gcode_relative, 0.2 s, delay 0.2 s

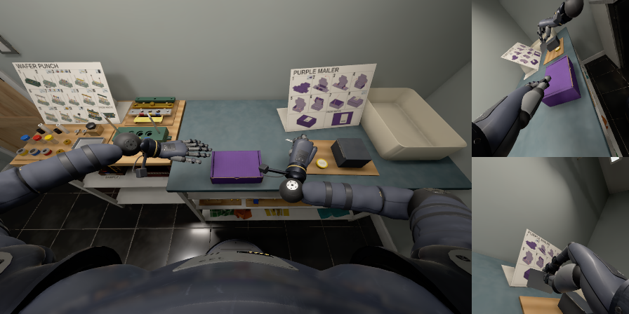R 508 -234 1051, 76 -23 -60, 52 -33 79, 0, tips 15 39 124, 23 50 125, 6 51 124, -10 43 56, -22 42 51. L 453 194 982, 6 -16 -99, -34 92 -17, 28, tips 56 -104 74, 27 -140 101, 4 -153 102, -18 -145 97, -40 -122 85. Base. Head 0 57. Camera 120 0 1547, 54 0 -84, 0 -100 0

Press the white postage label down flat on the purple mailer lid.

T1 G91 G1 X-8.7 Y43.3 Z-2.1 A0.7 B-1.1 C8.0 S0.0
T2 G91 G1 X4.1 Y-6.3 Z-3.5 A0.0 B0.1 C-2.0 S27.8
